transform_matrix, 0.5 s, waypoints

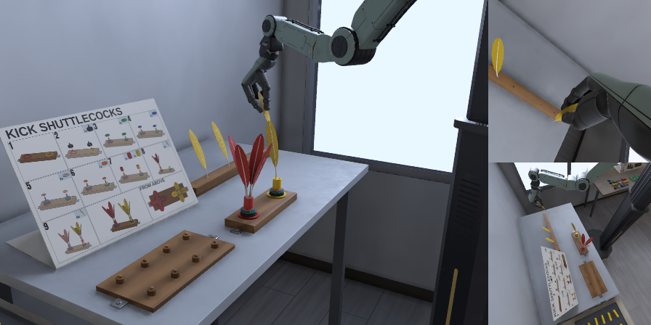R 706 56 1015, -32 -18 -93, 82 43 -37, 0, tips 20 45 149, 31 63 150, 8 62 150, -13 49 76. Base. Camera -632 945 1344, 81 -49 -31, -52 -85 1
matrix: -0.468 0.823 -0.322 0.706 0.884 0.432 -0.179 0.056 -0.008 -0.368 -0.930 1.015; gripper: 0.000; thumb: 0.020 0.045 0.149; index: 0.031 0.063 0.150; middle: 0.008 0.062 0.150; ring: -0.013 0.049 0.076
base: 0.000 0.000 0.000

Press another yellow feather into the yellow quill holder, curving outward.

matrix: -0.663 0.695 -0.278 0.616 0.749 0.618 -0.239 0.102 0.006 -0.366 -0.930 1.029; thumb: 0.020 0.049 0.148; index: 0.031 0.061 0.149; middle: 0.008 0.060 0.149; ring: -0.013 0.049 0.077
